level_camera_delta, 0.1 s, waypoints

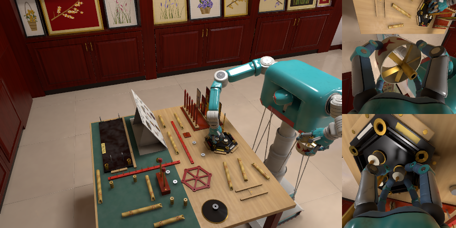R 295 1138 1247, 22 97 7, -87 16 47, 38, tips 0 -26 123, 26 0 123, 0 25 123, -26 0 123. L 630 802 839, -19 87 45, -89 -35 30, 91, tips 0 53 123, 51 0 123, 0 -51 123, -53 0 123. Base. Camera 1178, -1 59 80, 100 2 0

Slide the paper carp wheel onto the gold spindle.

R495474498500500500501t500501500i500500500m500500500r500500500 L500500500500501500486t500490500i484498499m501514500r514498500 B500500500
